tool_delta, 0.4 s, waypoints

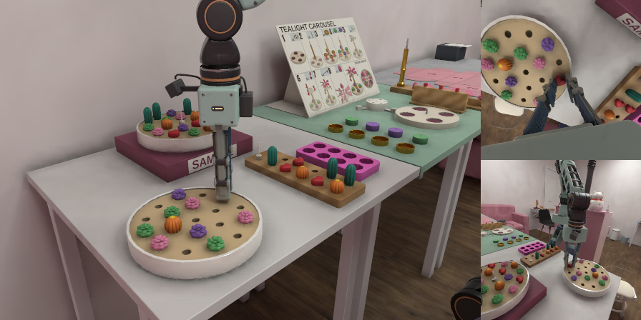R -34 318 600, -1 100 -1, 7 1 100, 24. Camera 377, -1 41 91, 100 2 0

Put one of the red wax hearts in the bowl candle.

R499501503500500500495
